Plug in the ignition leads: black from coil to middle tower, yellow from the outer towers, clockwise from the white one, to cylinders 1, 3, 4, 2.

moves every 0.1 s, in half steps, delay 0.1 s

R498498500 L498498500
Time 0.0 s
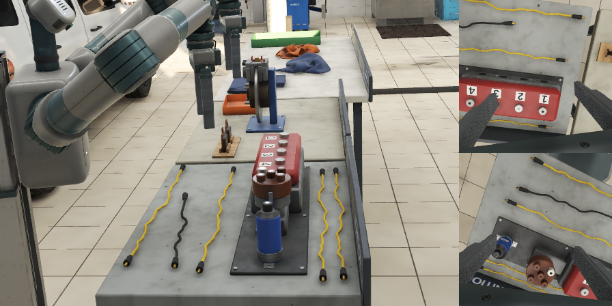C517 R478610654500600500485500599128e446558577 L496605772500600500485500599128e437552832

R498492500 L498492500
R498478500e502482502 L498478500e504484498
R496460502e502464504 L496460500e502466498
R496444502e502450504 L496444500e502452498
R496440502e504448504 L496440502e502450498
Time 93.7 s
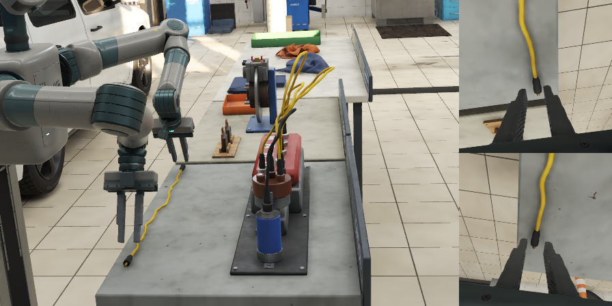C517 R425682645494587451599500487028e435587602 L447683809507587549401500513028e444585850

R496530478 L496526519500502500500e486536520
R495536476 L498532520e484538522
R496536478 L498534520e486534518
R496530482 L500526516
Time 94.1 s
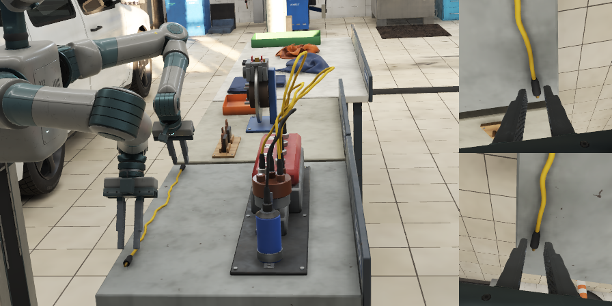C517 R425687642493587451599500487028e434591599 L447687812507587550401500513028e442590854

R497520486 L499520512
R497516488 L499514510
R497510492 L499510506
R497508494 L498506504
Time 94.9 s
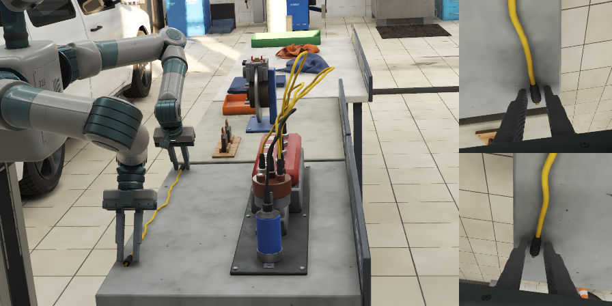C517 R424692639494587451599500487028e432593598 L447692814507587549401500514028e441593855

R498498500500500500472 L498498500502500500472
hold
hold
L500498498500500500500
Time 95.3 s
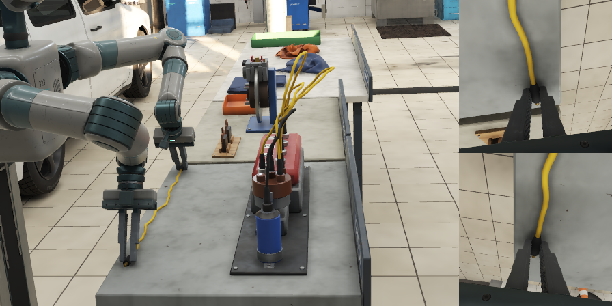C517 R424692639494587451599500487014e432593598 L447692814507586550401500514014e441593855

hold
hold
R498482500502502500500 L498480498498500500500
R500460500504504498500 L498458498496498498500
R500432504513508489500 L499430494483492494500
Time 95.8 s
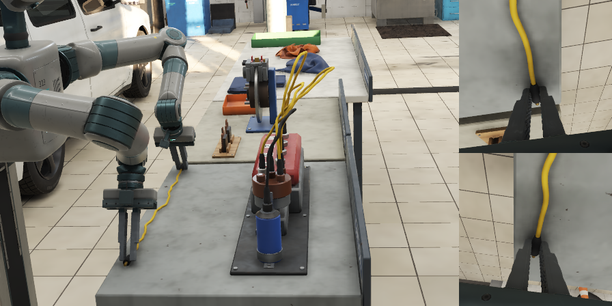C517 R424691639493587451599500487014e432593598 L448691814507587549401500514014e441592855

R503412506524514481500 L501408488473484489500
R509396513535520474500e408422413 L509390475460480484500e404444579
R524386520541524471500 L520380462454476481500e401448573
R543382526545526469500 L540380443448474479500
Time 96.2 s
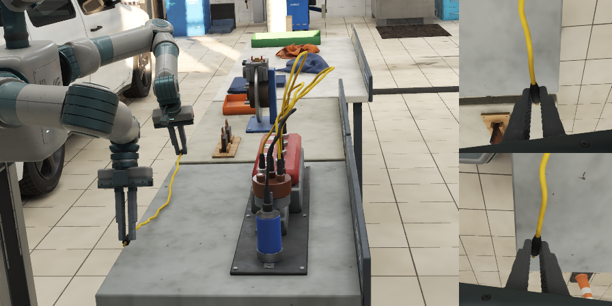C517 R426676640500594465597492478014e423583588 L449675812509593535400508504014e430585865

R560386532547528467500 L561390431446472480500
R576396536548528465500 L582406423443472478500
R592406536548528463500 L598420417443472478500
R607418537548528463500e429500459 L608434416443470476500e487496507
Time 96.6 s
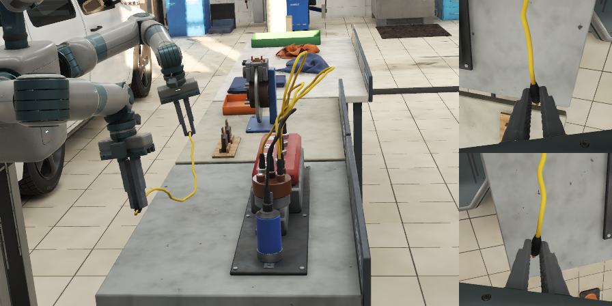C517 R436657646515598490589482459014e404573574 L459657800518598506403518484014e417579874

R619426538550530462500e444508470 L616442415441470476500e496502504
R625436537550530460500e459518476 L620452415441470476500e506504497
R629442536550530460500e472528479 L624458414441472476500
R630452534550528460500e482536484 L626466416441472474500
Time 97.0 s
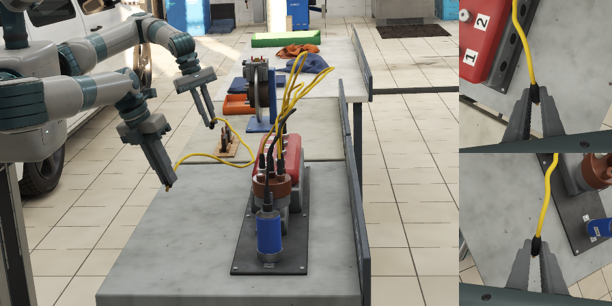C517 R456645653536592513576479438014e394574569 L479648786531593479411521460014e416579874

R632456532550528460500e495542490 L626472418441470474500
R634464530550528460500e506548495 L628478420441470474500
R634470530550528462500e518556502 L628482422443470476500
R634482528550528462500e529568509 L631490426443472476500
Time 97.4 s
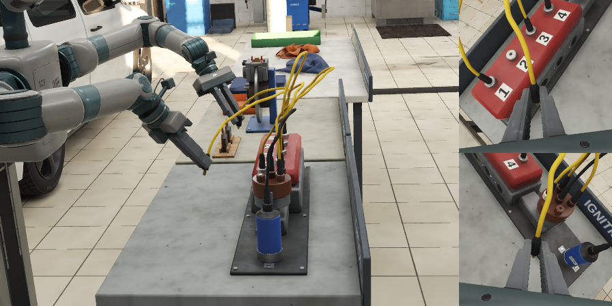C517 R479638658558576530560485421014e393580567 L501643772549576457422515439014e420582872

R632490526548528463500 L627498430445474476500
R615500524541524467500 L610506440451478479500
R595506520531518474500 L589510450462482484500
R568510519520510484500e537554522 L564512463477488488500
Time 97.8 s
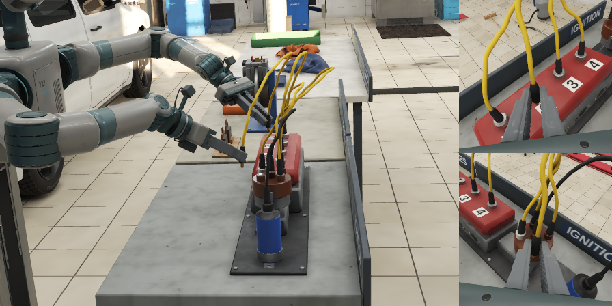C517 R501636662576554537545497411014e398591569 L522643761564555446434503425014e429591867

R548510515e535528522 L543512471
R527506511504502496500 L524508483
hold
hold
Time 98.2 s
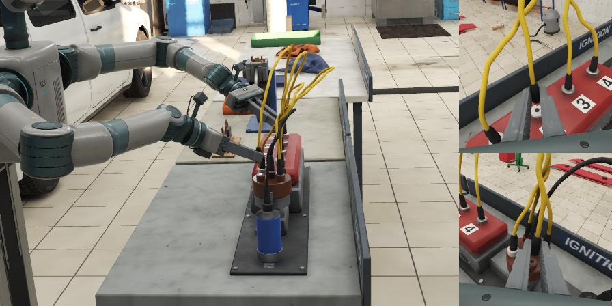C517 R510638664580548537542500409014e403598572 L530644756568548444437500423014e434599862

hold
hold
L498500498
hold
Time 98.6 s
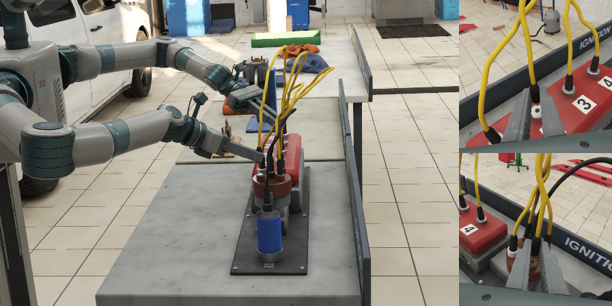C517 R510638664580548537542500409014e404598572 L530644756568548445437500423014e434599862

hold
hold
R498508502502500496500 L498508502496500498500
R500518502503500492500 L499518506493500495500
R500524502 L499524506
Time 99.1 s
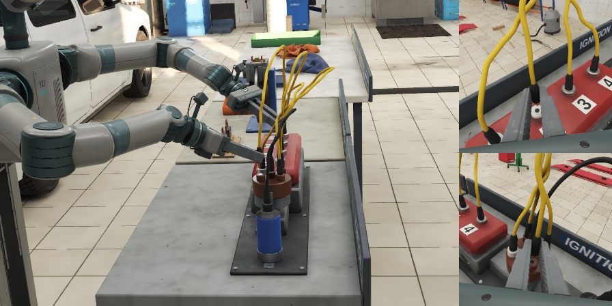C517 R510639665580547537542500409014e404600572 L530646756568547444437500423014e434601862

R498522500 L498522504
R498520500 L498520500
R496522500 L498522500
R498528500 L498530498e505512493
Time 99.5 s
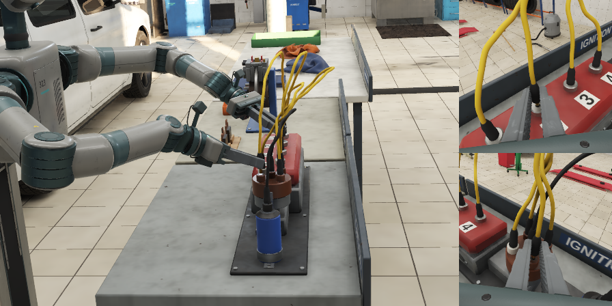C517 R510642665581544538542500409014e403603572 L531649757569545443437499423014e433604862

R498534500 L498534500e505518491
R500538500 L498540500
R500536502 L498538498
R500536502 L500538498
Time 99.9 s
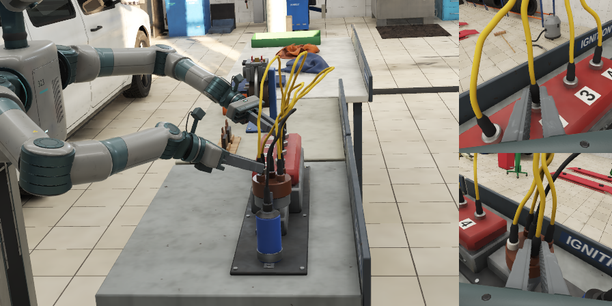C517 R510645665583542538542499409014e402608573 L530652757570543443437500423014e432608862

R500530502 L500530498
R500516502 L500518498
R500506502 L498508498
R500500502 L498500498
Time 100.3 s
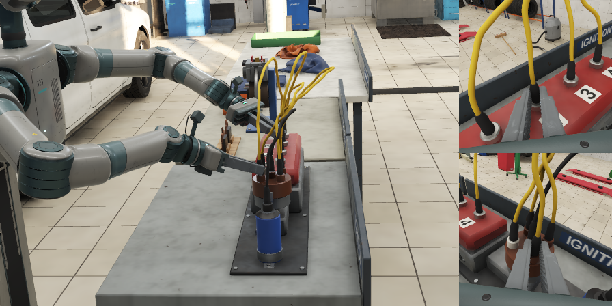C517 R510646665583541538542499409014e402608573 L530653757570542443437500423014e432609862

R500494500e506478499 L498494498
L498492498
R498492500
hold
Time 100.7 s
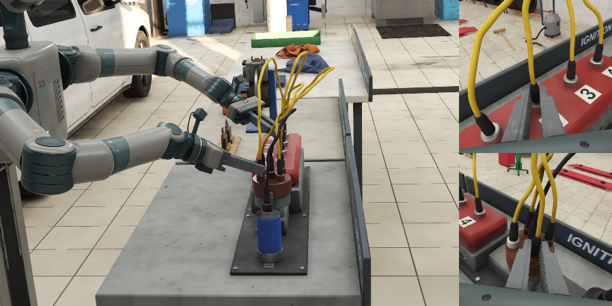C517 R510646665581545538542500409014e403605572 L530653757569545443437499423014e433606862

hold
hold
hold
hold
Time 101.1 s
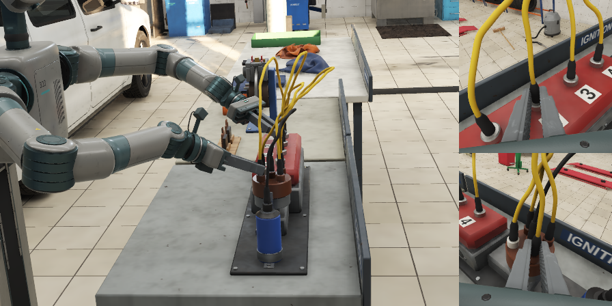C517 R510646665581545538542500409014e403605573 L530653757569546444437499422014e433606862

hold
R496496500500500500500 L496496500500500500500
hold
hold
